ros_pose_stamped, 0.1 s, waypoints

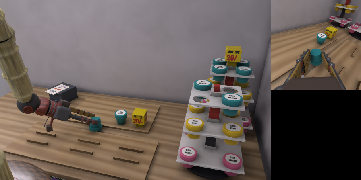R 567 100 57, 68 -48 -56, -50 -86 13, 43. Base. Camera -122 -487 618, 80 42 -43, 45 -89 -4
pose: {position: {x: 0.5668, y: 0.0996, z: 0.0569}, orientation: {x: 0.859, y: -0.200, z: 0.436, w: 0.179}}
gripper: {position: 0.0434}
base: {forward: 0.0000, left: 0.0000, turn_left: 0.000}

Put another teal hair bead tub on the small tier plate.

pose: {position: {x: 0.5701, y: 0.0995, z: 0.0761}, orientation: {x: 0.868, y: -0.221, z: 0.414, w: 0.162}}
gripper: {position: 0.0367}
base: {forward: 0.0004, left: 0.0006, turn_left: 0.000}
